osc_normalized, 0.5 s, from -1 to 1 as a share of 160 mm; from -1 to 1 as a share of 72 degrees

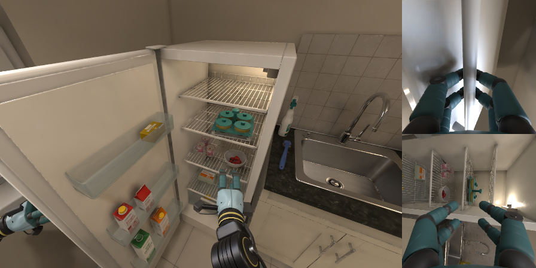R 462 -80 715, 97 -9 -21, 21 -2 98, 35, tips 19 -26 131, 19 25 131, -19 25 131, -19 -25 131. L 450 461 630, 59 -81 1, 81 59 0, 0, tips 19 4 129, 19 -5 130, -19 -3 130, -19 6 130. Base. Head 0 34. Camera 140 3 1113, 82 0 -57, 0 -100 0

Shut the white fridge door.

[-0.025, -0.304, -0.152, 0.000, 0.000, 0.000, 0.37, 0.000, 0.000, 0.000, 0.000, 0.000, 0.000, 0.000, 0.000, 0.000, 0.000, 0.000, 0.000, -0.178, -0.287, 0.008, 0.004, 0.008, 0.014, 1.00, 0.000, 0.000, 0.000, 0.000, 0.000, 0.000, 0.000, 0.000, 0.000, 0.000, 0.000, 0.000, 0.000, 0.000, 0.000, 0.000, 0.000]
